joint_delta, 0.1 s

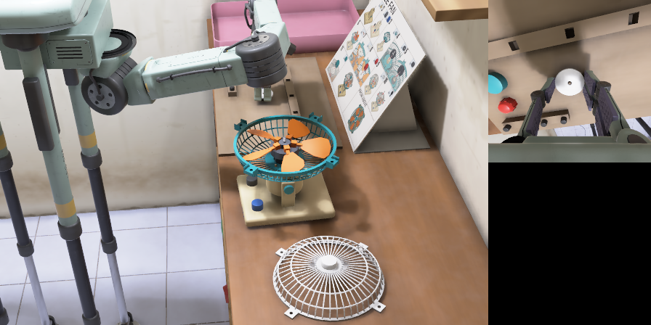R joints 18 106 -91 114 -76 82 101, 569 286 39, 0 0 -100, -11 -99 0, 49. Torso joints 610. Base. Camera 578 -1473 1084, -3 81 -59, 100 2 -3

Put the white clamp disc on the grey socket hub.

R509514522498522514493491
